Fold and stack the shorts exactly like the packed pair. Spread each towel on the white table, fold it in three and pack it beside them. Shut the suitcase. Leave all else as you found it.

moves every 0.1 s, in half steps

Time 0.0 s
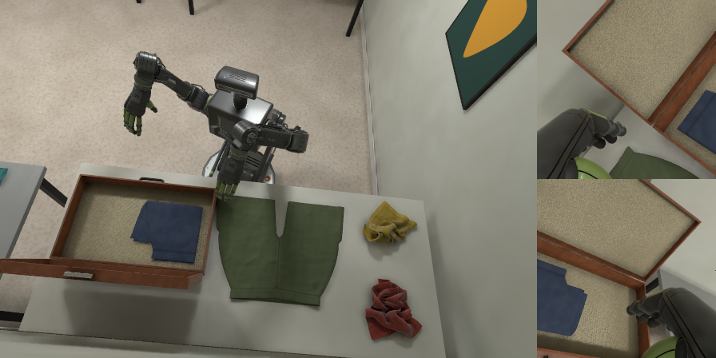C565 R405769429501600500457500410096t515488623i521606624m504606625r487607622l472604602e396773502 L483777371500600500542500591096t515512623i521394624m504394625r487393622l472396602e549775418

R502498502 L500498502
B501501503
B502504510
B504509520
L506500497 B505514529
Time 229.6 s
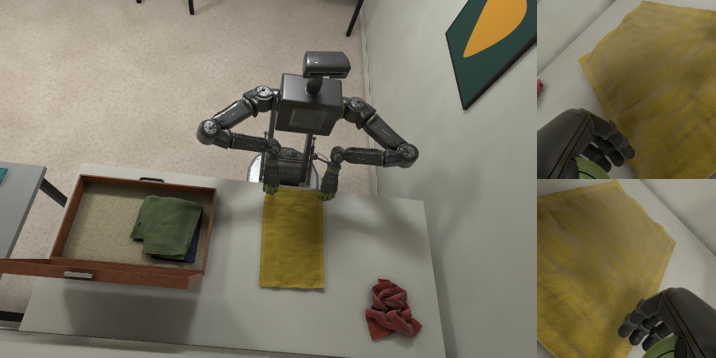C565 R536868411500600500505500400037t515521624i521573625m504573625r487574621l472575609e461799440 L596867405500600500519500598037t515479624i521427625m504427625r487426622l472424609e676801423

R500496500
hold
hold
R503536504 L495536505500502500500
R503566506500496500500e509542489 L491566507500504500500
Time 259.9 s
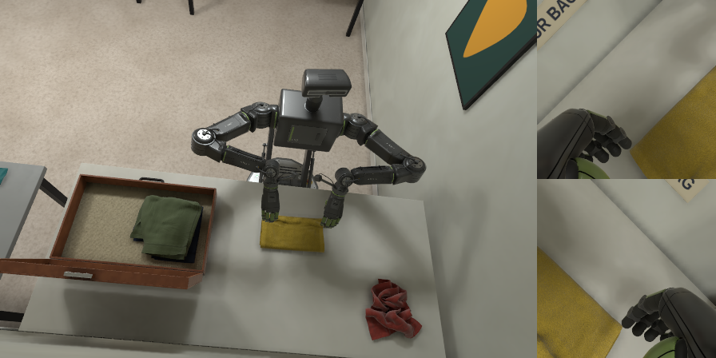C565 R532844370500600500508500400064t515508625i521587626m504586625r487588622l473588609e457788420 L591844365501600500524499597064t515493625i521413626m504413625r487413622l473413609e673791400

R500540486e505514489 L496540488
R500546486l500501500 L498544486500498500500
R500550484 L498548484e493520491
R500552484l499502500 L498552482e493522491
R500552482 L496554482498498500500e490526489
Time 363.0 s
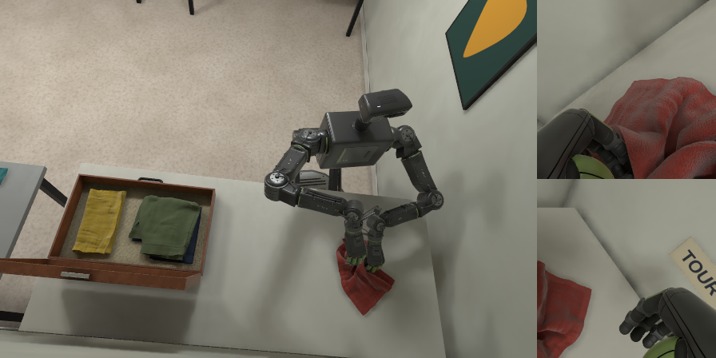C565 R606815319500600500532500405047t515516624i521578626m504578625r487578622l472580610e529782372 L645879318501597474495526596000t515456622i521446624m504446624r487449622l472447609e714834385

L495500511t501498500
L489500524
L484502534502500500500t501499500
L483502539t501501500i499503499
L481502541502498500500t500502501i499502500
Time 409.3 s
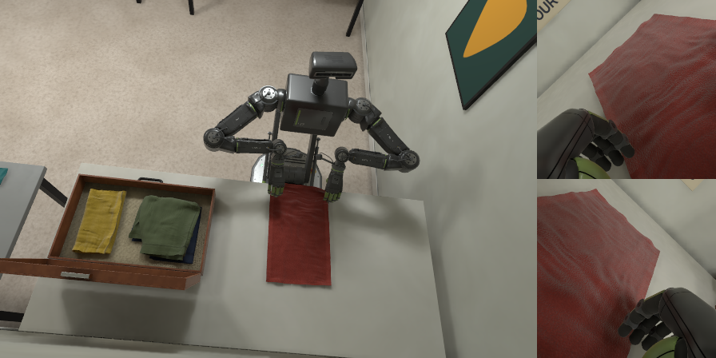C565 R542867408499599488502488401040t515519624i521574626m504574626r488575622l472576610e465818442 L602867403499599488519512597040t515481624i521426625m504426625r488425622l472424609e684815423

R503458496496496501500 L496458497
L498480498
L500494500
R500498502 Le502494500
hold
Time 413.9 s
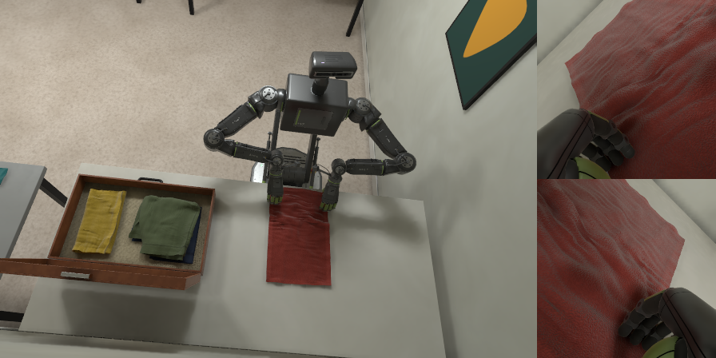C565 R541879403500600500507500400039t515520624i521574625m504574625r488575622l472576610e465820443 L600880396500600499521501598040t515481624i521426625m504425625r488425622l472424609e681818422

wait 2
Lt500498500
Rm501501500
R498504498 L502502498i501498501
R497502496t500500499 L501502494
R499502492 L501502492i500499500
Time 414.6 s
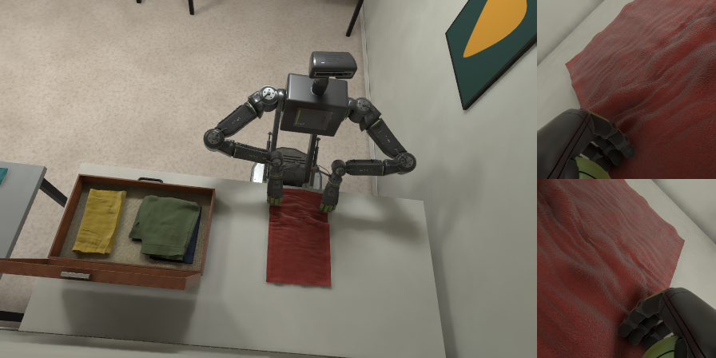C565 R541879402500600500507500400039t515520624i521574625m505574625r488575622l472576610e465820443 L600880394500600499521501598039t515480624i522425626m504425625r488425622l472424609e681818422

R499504490i499500500 L499502492m500500501
R499502492 L499504492
R497502492t500500501m499501501 L499502492t499500500
R497502492t500502500i500499500m499500500r500494500l500495500 L501502494502500500500
Rt500507500i500496500m500499500
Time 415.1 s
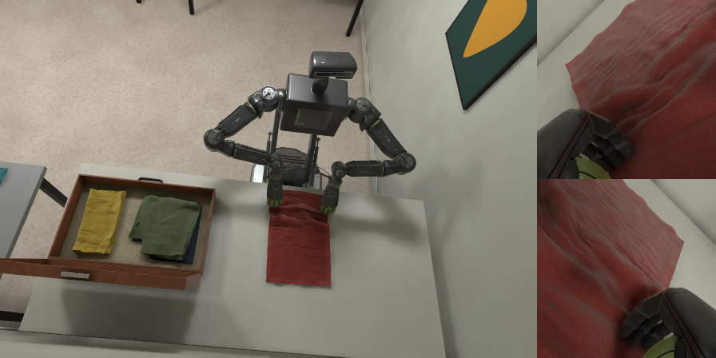C565 R541879399500600500507500400039t515519624i521573625m504574625r488573622l472575610e465820443 L599880392500600500521500598039t515480624i521426625m504427626r488425622l472424609e681817421

Rm500498500
Rt500504500r500498500l500498500 Lt501500500
Rm500498500r500497500l500497500 Lm500498500
Rl500497500
R500496502r500497500l500497500 L500494502
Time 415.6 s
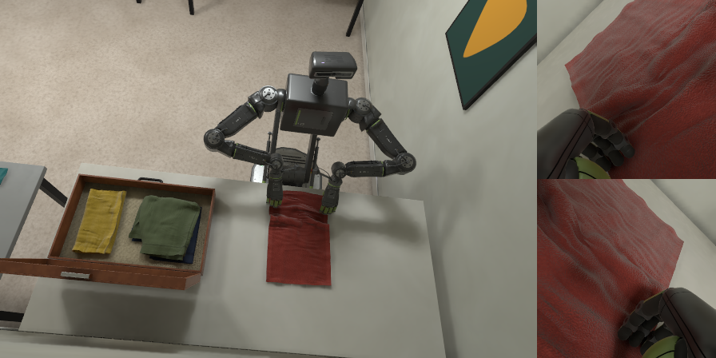C565 R541879399500600500507500400031t515525624i521570625m504571625r488567622l472569610e465820443 L600880392500600500521500598039t515480624i521426625m504426625r488425622l472424609e681817421

R500482502t500499500 L501480506
R502466502 L503466510t500501500
R503456506500500502500t500495500i500504500m500503500r500509500l500509499 L504454512i500501500m500501500
R502454514 L502452518
R503452522 L501452524
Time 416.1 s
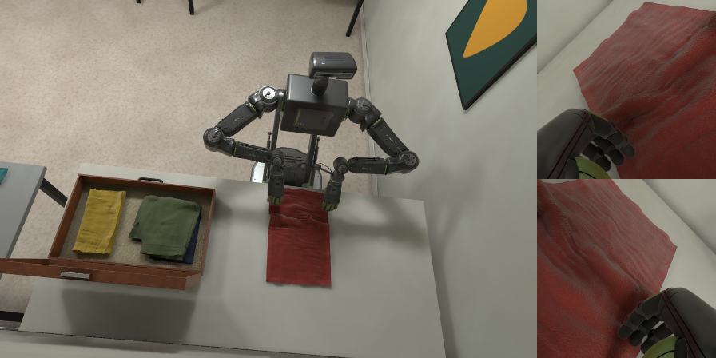C565 R541871400499600500507500400037t515521624i521573625m504573625r488572622l472574609e465816442 L600871394500600500521500598040t515481624i521426625m504426625r488425622l472424609e682813422

R502458528 L502460528
R502466528e494480503 L504466528e506478499
R501478522e498484500 L503478524
R502490512
R501498504
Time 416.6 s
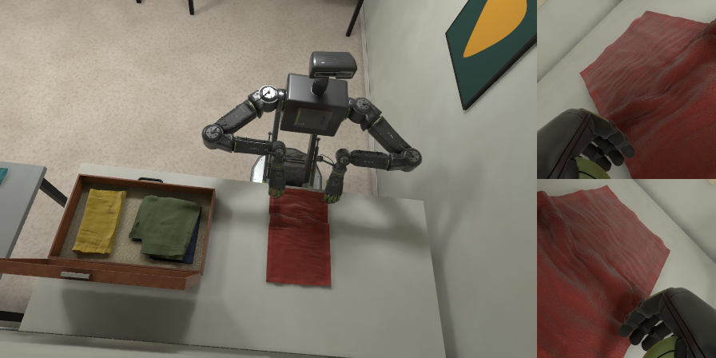C565 R542864406499600500507500400039t515520624i521574625m504574625r488574622l472576609e464812442 L601864400500600500521500598040t515481624i521426625m504426625r488425622l472424609e683809422

hold
L500498502
hold
hold
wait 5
R501508508 L499508508
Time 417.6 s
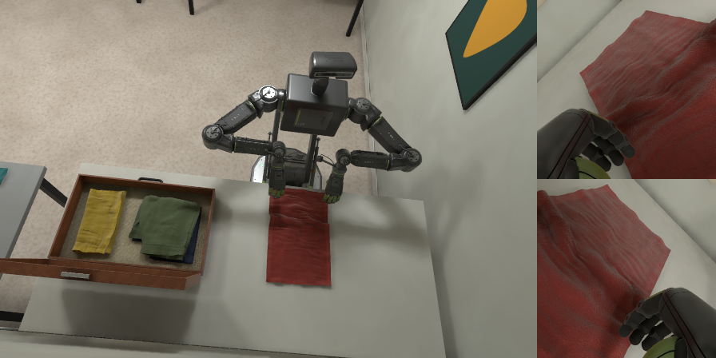C565 R542864405499600500507500400039t515520624i521574625m504574625r488574622l472576609e464812442 L601864400500600500521500598040t515481624i521426625m504426625r488425622l472424609e683809422

R502520514 L500520512
R500530516 L500532516
R500536514 L502536514
R502540512 L502540512
R501540510 L501538510
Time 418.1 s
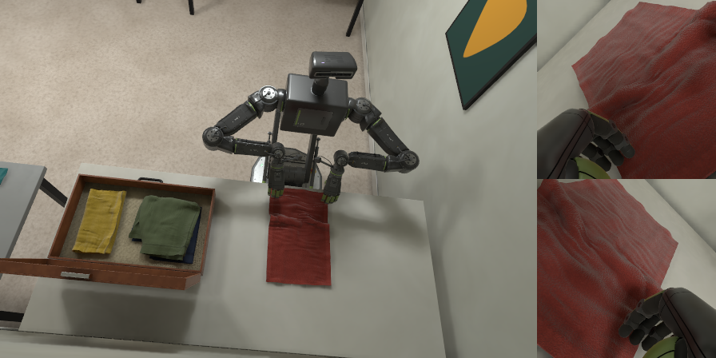C565 R542872409499600500507500400039t515520624i521574625m504574625r488574622l472577609e465818443 L601872403500600500521500598040t515481624i521426625m504426625r488425622l472424609e682815422

R501534508 L501534506
R501526504 L501528504
R500514502 L501516504
R500504502
L500498502
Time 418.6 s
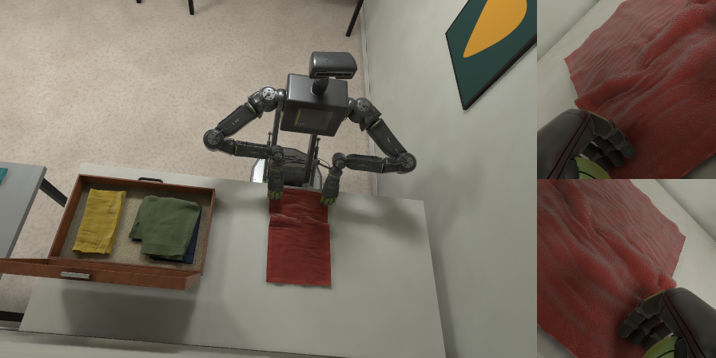C565 R542879409499600500507500400039t515520624i521574625m504574625r488574622l472577609e465822444 L601879404500600500521500598040t515481624i521426625m504426625r488425622l472424609e682819423

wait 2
R500500502 L500500502
R500502502 L500502502
R500504502 L500504502
R500506502 L500504500
R500506502i501500500 L500504502
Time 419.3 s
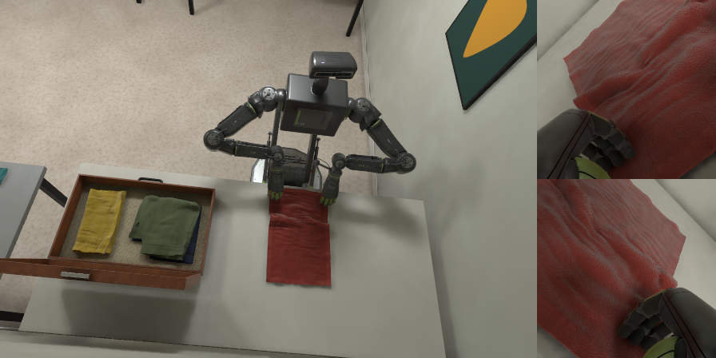C565 R542879409499600500507500400039t515520624i520573625m504573624r488574622l472577609e465822444 L601880404500600500521500598039t515481624i521426625m504426625r488425622l472424609e682820423

Rm500501501 L500504502
hold
Rt500500501i500501501 Lt500499500
Rm500502501 L500504502i500499500m500499500
hold
Ri501502500m500502501
Rt500499500m500502501
Lm500499501
hold
Rt500505500i500496501m500496501r500494500l501493500 Lt500495500i500504500m500504501r500505500l500506500
R500504502i500496500m500495500
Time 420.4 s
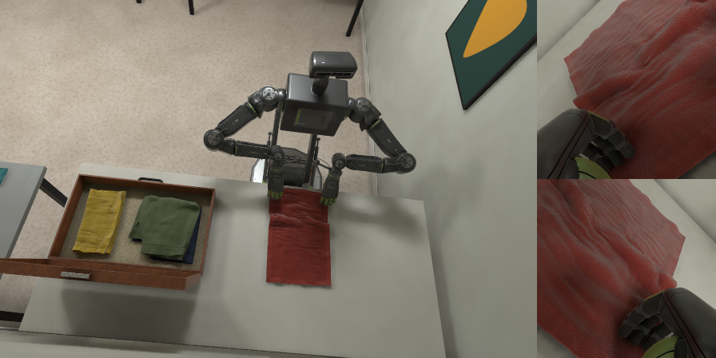C565 R542879409499600499507500400037t515521625i521573626m504573625r488573622l472575609e465822444 L601880404500600499521501598037t515479624i521427625m504427625r488426622l472425609e682820423

Rt500506500i500495500m500495500r500494500l500494500 Lt500495500i500504500m500505500r500505500l500506500
Rt500505500i500493500m500494500r500494500l500495500 Lt500496500i500504500m500505500r500505500l500505500
Rt500505500m500495500r500494500l500495500 Lt500496500i500504500m500505500r500505500l500505500
Rt500505500i500494500m500495500r500494500l500495500 Lt500496500i500504500m500505500r500505500l500505500
R499504504t500505500i500493500m500495500r500494500l500496500 Lt500495500i500504500m500505500r500505500l500505500
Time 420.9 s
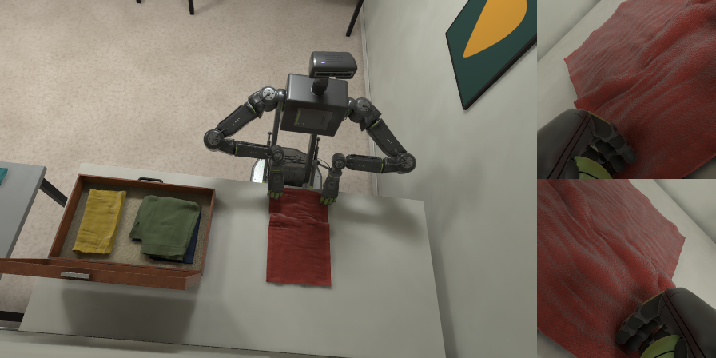C565 R542879409499600499507499400021t515529625i521565626m504565625r488563622l472565609e465822444 L601880404500600499521501598024t515473625i521433625m504434625r488435622l472435609e682820423

Rt500505500i500493500m500495500r500494500l500496500 Lt500495500i500504500m500505500r500505500l501505500
R499504504502500500500t500506500i500493500m500495500r500494499l500496500 Lt500495500i500504500m500505500r500505500l501505500
Rt500506500i500493500m500495500r500494499l500496500 Lt500495500i500504500m500505500r500505500l500505500
Rt500506499i500493499m500495500r500494500l500496500 Lt500495500i500504500m500505500r500505500l500505500
Rt500507499i500492499m500495500l500496500 Lt499495500i500504500m500505500r500506500l500505500
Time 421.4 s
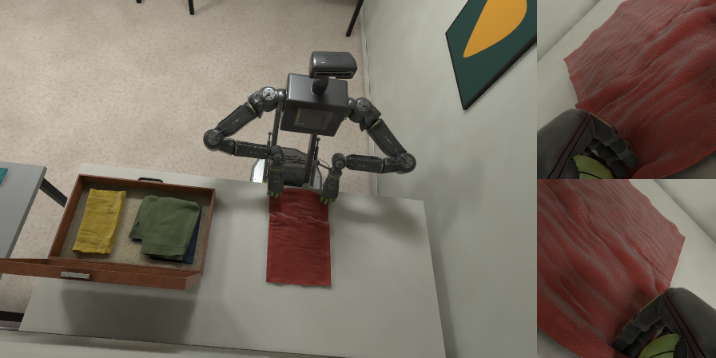C565 R542879409500600500507500400006t515535625i521556626m504557626r488553622l472559609e465822444 L601880404500600499521501598012t516467625i521439625m504440625r488443622l472443609e682820423

Rt500507500i500492499m500495500r500495500l500496500 Lt499494499i500505500m500505500r500506500l500505500
Ri500497499m500494500r500495500l500496500 Lt500492499i500505500m500506500r500506500l500505500
Rt500502499m500494500l500496500 L503504504t500497499i500506500m500501500r500506499l500505500
Rm500493499l500495500 L503504504i500507499m500500499r500505499
R501504504t501512496i499493498m500497498l501495500 Li500507499
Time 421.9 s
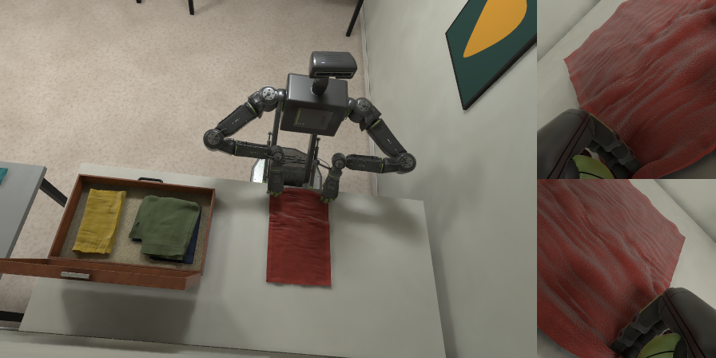C565 R542879409500600500507500400002t515535626i521554626m504551626r488547622l472552609e465822444 L601879404500600499521501598008t515466625i521444626m504443626r487452622l472450609e682820423

Rt502527490i499486495m500495496 Li500508499
Rt504538483i498480492m501492495 Lt500496499i500505499r500499500l500499500
Rt505540480i498479490m501490495 Lt501483495i499509496m500504499r500498500l500498500
Lt503470488i498515493m500507497
R498506502i498478490 Lt505462481i498520490m501509496
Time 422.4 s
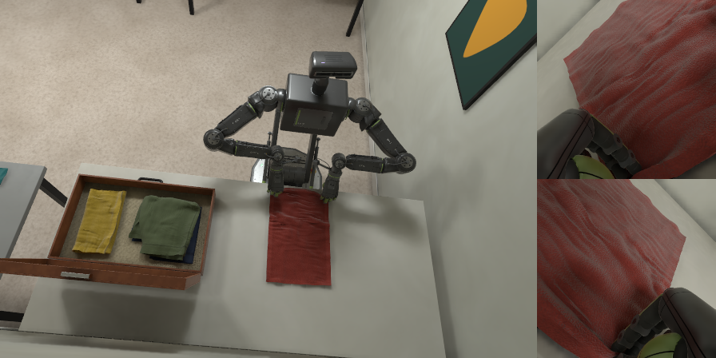C565 R542879409500600500507500400000t515540625i521553626m505552626r488547622l473549609e465822444 L601880404500600500521501598003t514464625i521447626m504445625r487451621l472449609e682820423

R498504502t505538480 L502502502t505464482
Lm501508496r500501500
L502504500l500501500
Lt505465482i498521490
R498506502 L502504502
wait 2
R496496501 L500494500
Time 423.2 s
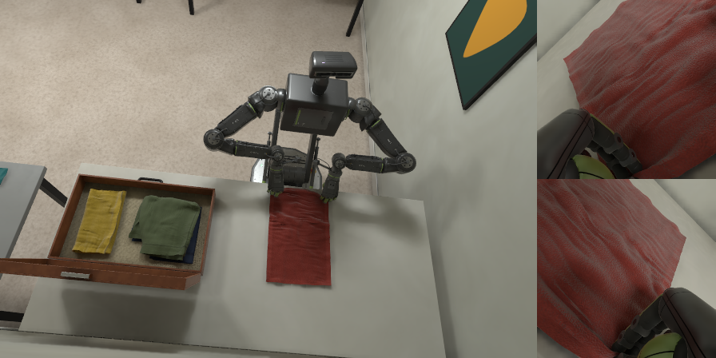C565 R542879409500600500507500400000t515540625i520553626m505552626r488547622l473549609e465822444 L601880404500600499521501598001t515462624i522447626m505445624r487452621l472450609e682820423

R496486499 L500482498
R497476494 L501474494
R499470492 L501470494
R499468490 L501466492
R498468488 L501466490502500500500
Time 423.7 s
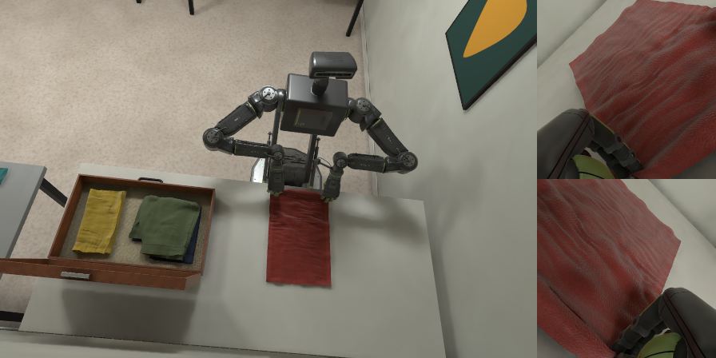C565 R542873407500600500507500400000t515540625i520553626m505552626r488547622l473549609e464819444 L601873402500600500521500598001t515462624i523447626m505445624r487452621l472450609e682816422

R498464484502500500500 L498464484
R498462482504500499500 L497462480504500499500
R499462476506500499500 L499460476506500499500
R498462472506500499500 L499460474506500499500
R498462468506500499500 L498462468504500499500e495472495
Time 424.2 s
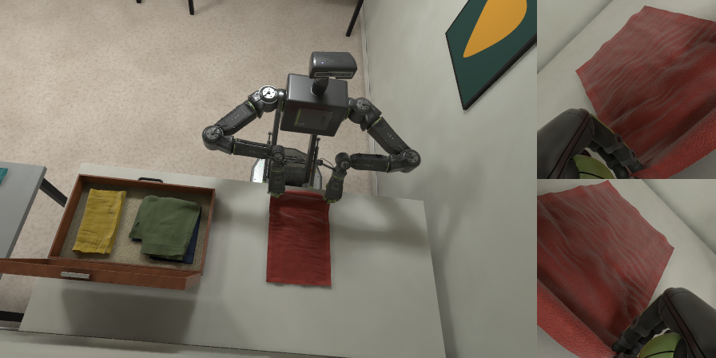C565 R541864401500600504507504400000t515540625i520553626m505552626r488547622l473549609e465813442 L600863396500600504521496598001t515462624i523447626m505445624r487452621l472450609e682810421

R497464464506500499500 L497466464504500499500
R497472462506500499500e509478489 L499472462508500501500
R496476458508500499500e512480486 L498476458510500501500
R498480454512500500500e514482482 L498480452512500498500
R497482448514500500500 L495482448512500498500
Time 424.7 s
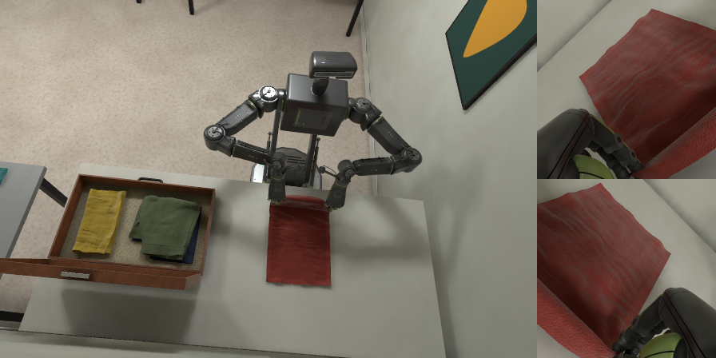C565 R541856390501599513507513401000t515540625i520553626m505552626r488547622l473549609e468808438 L599856384501599513521487597001t515462624i523447626m505445624r487452621l472450609e680805419

R497486446514500498500 L497486448514500498500
R497488446512500498500 L497486446514500500500e476486485
R495496448514500498500 L497496446514500500500
R497502448514500498500 L497502448514500498500
R497510448514500500500 L497510450514500498500
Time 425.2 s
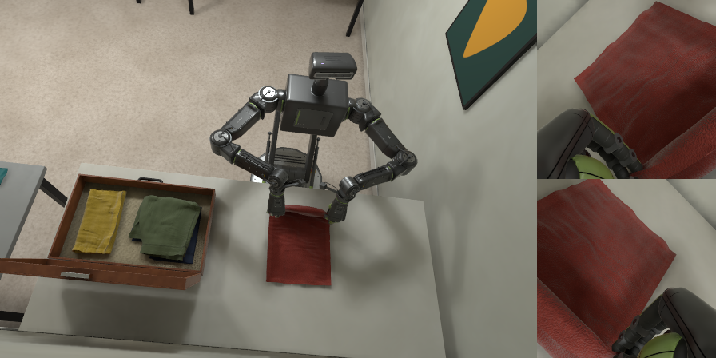C565 R540855375502596527507526404000t515540625i520553626m505552626r488547622l473549609e475807432 L598855370502596527520473594000t515461624i523447626m505445624r487452621l472450609e672803415

R497516450514500500500 L497516450514500498500
R498522454514500498500 L498522454514500498500
R496526458514500498500 L498524456512500498500
R497526462512500500500 L499524462512500498500
R497524466512500500500 L497524466512500498500
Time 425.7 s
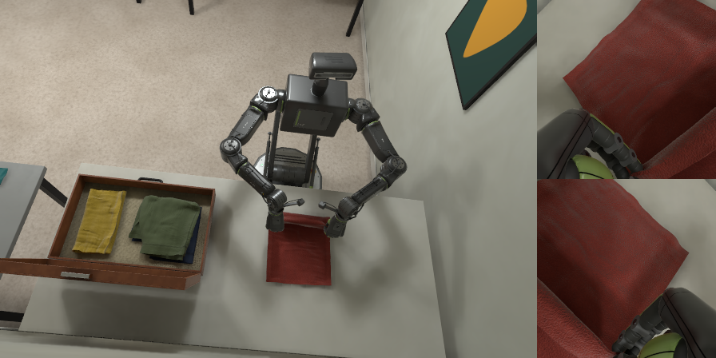C565 R539861362503592540508540408000t515540625i520553626m505552626r488547622l473549609e486810424 L598861357504592540520460590000t514461624i523447626m505445624r487452621l472450609e661807410

R498524470510500499500 L498524470510498499500
R498526472508498499500 L499526474510498499500
R499526476508498499500 L499526478508500499500
R499526478508500501500 L499526480508500501500
R500524482508500501500 L500526484508498501500
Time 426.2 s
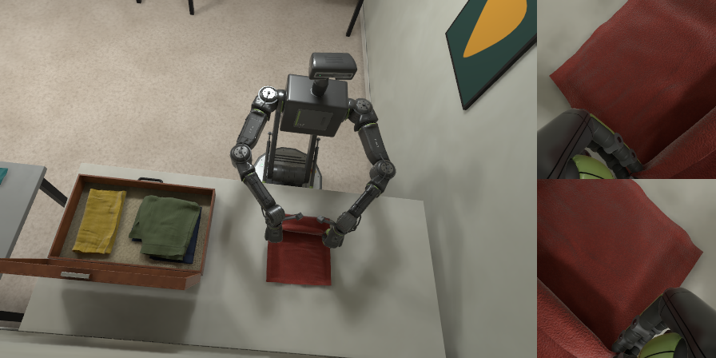C565 R539869355504587549509548413000t515540625i520553626m505552626r488547622l473549609e497813419 L597869350504587549519451585000t514461624i523447626m505445624r487452621l472450609e649811407

R500524484506498499500 L500524486506498499500
R500522486506498499500 L500522488504500499500
R499520490504500499500 L499520492504500499500
R499510496502500500500 L499512496
hold
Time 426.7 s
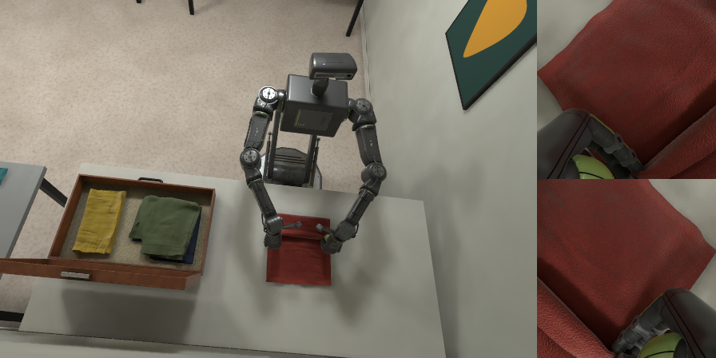C565 R538875351504584553510553416000t515540625i520553626m505552626r488547622l473549609e507816417 L597875347504585553518447583000t514461624i523447626m505445624r487452621l472450609e642814406

hold
L501496504
hold
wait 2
L503498504
hold
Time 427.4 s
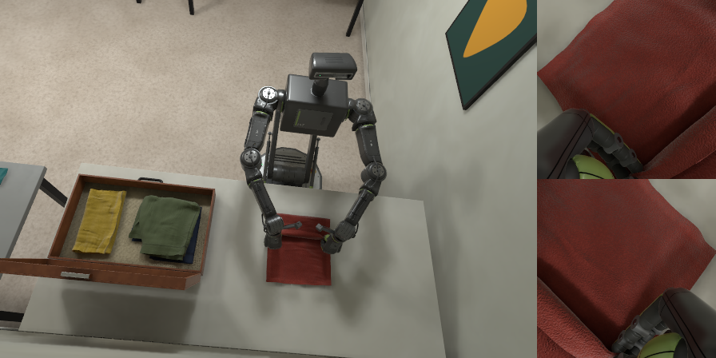C565 R538874351504585553510553416000t515540625i520553626m505552626r488547622l473549609e507816417 L597875347504585553518447583000t514461624i523447626m505445624r487452621l472450609e642814406

hold
hold
Rt504534483i499481491m500493495r500503500l499503501 Lt505470485i497517492m500506497r500498501l500498500
Rt502514493i500496497m499504498r499511501l498509501 Lt502489495i498503498m499496500r499488501l498490501
Rt500490499i500513499m499517501r499521501l498520501 Lt502510500i499488500m499487501r499479501l499479501
Rt500480499i500518499m500519500r500521501l500520500 Lt502519501i500482500m499484501r500483500l500482500
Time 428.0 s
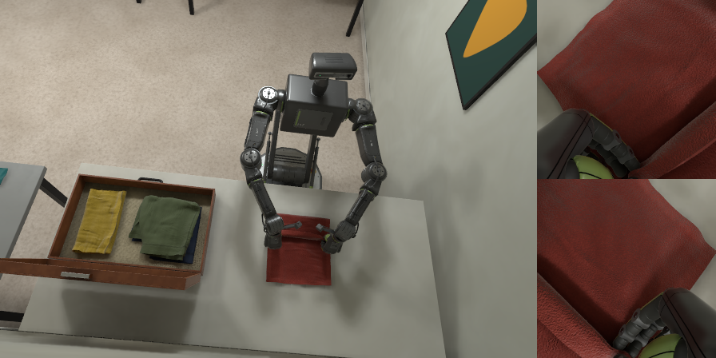C565 R538874351504585553510553416009t515537623i521560626m504563625r487562623l471563610e507816417 L598875347504585553518447583011t515464623i521440626m504437625r487436622l470435610e642814406

Rt500477500i500518499m500515500r501513499 Lt501522501i500482499m500485500r501486499
Rt500487501i500510500r501508499l501508499 Lt500512500i500490499m500493500l502493499
Rt500496500i500502500m500502500l501505499 Lt500503500i500497500
hold
Rt500501500
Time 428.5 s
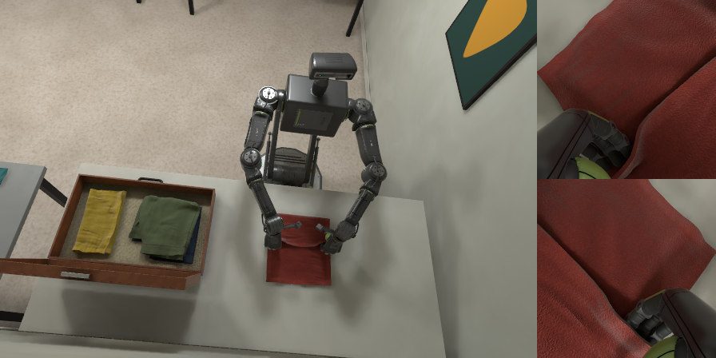C565 R538874351504585553510553416038t515520624i521573625m504573625r488574622l472575609e507816417 L598875347504585553518447583038t515480624i521426626m504427625r488426621l473425609e642814406

hold
hold
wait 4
R501482496496500501500 L497480496496500501500
R500464488490500501500 L496462488492500499500
R500450484484502502500e488470500 L498448484484500500500e506468499
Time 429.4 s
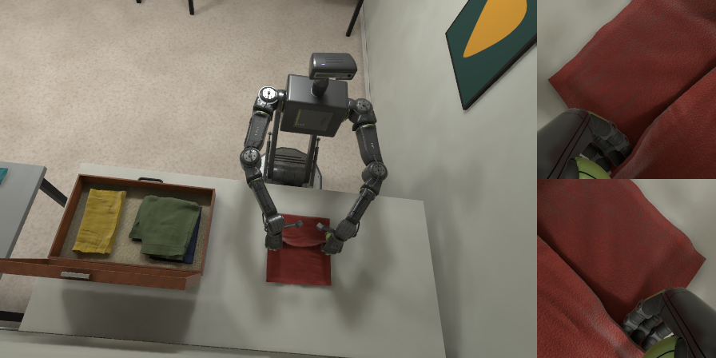C565 R539870349503587549509549413038t515520624i521573625m504573625r488574622l472576609e506814417 L597870344504587549518451585038t515480624i521427626m504427625r488426621l473425609e642812406

R497444480478502501500 L500446482478500501500
R499442478474500501500 L501442478474498501500
R501444478470500502500 L501444476472500502500
R501448476470500502500 L501448476470500502500
R499454474470500502500 L501454476468500504500
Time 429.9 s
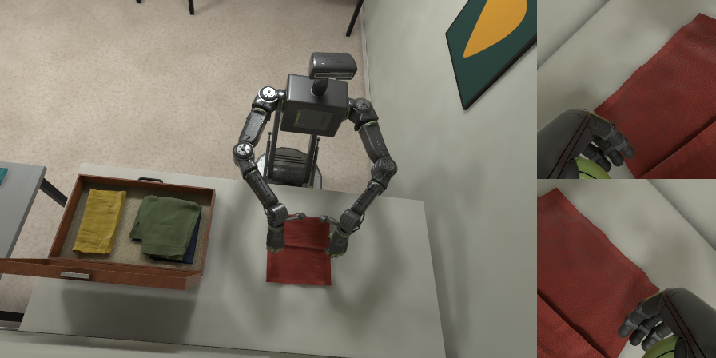C565 R538856341502597525508525403038t515520624i521573625m504573625r488574622l472576609e498807419 L597856337502597525519475595038t515480624i521427626m504427625r488426621l473425609e649805406

R501460476470500502500 L501462478470500504500
R501468480474500501500 L501468478474500501500
R500478484478500501500 L500476482478500501500
R498484486482500500500 L500482486482500502500
R499490492 L499490494490500501500
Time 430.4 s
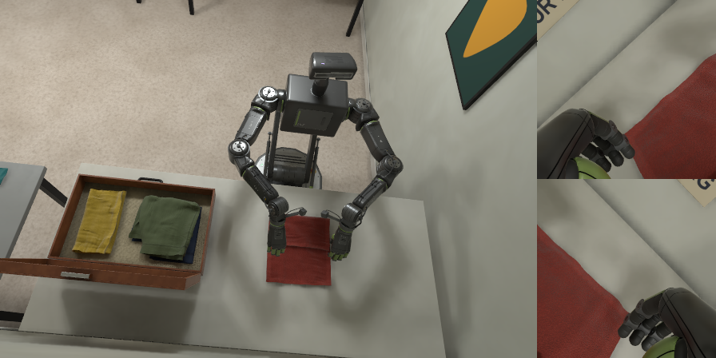C565 R538850334500600504508504400038t515520624i521573625m504573625r488574622l472576609e494805421 L597849330500600504519496598038t515480624i521427626m504427625r488426621l473425609e655803408

R500494500496498501500
L500498502
R500498502500500500500
hold
hold
R501498504
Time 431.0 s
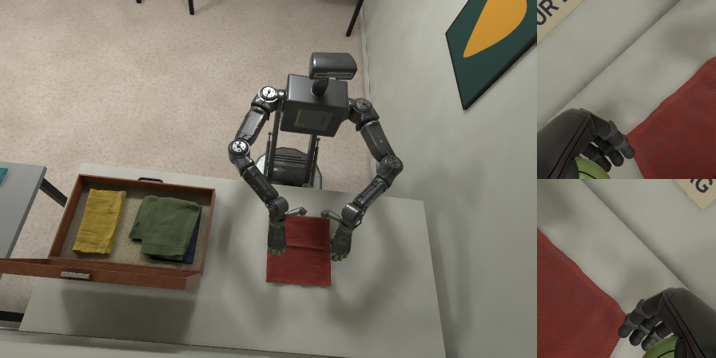C565 R538849334500600504508504400038t515520624i521573625m504573625r488574622l472576609e494805421 L597849330500600504519496598038t515480624i521427626m504427625r488426621l473425609e655803408

B507501500
B519502499
B531504499
B538505499
B539505499
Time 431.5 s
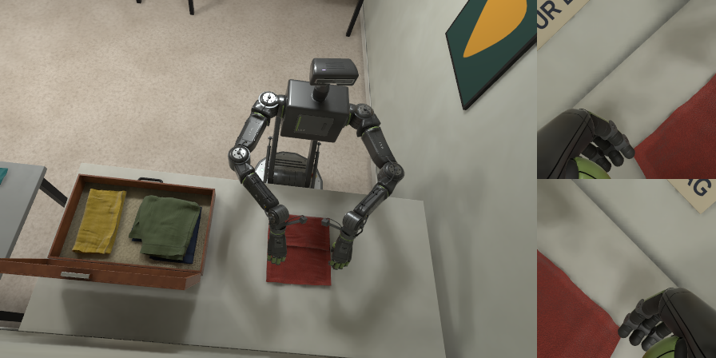C565 R538849323500600504508504400038t515520624i521573625m504573625r488574622l472576609e494805409 L597849318500600504519496598038t515480624i521427626m504427625r488426621l473425609e655803396

B534504499
B523502499
B509501500
hold
hold
